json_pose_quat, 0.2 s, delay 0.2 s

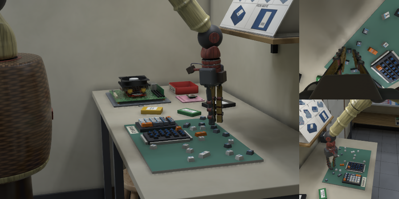R 743 -28 46, 4 -1 -100, -74 -67 -3, 24. Base. Camera 131 -1502 483, 25 94 -23, 96 -26 -3
{"arm": {"position": [0.743, -0.028, 0.046], "rotation": [0.005, -0.914, 0.405, -0.022], "gripper": 0.024}, "base": [0.000, 0.000, 0.000]}

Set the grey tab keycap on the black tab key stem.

{"arm": {"position": [0.742, -0.028, 0.033]}}
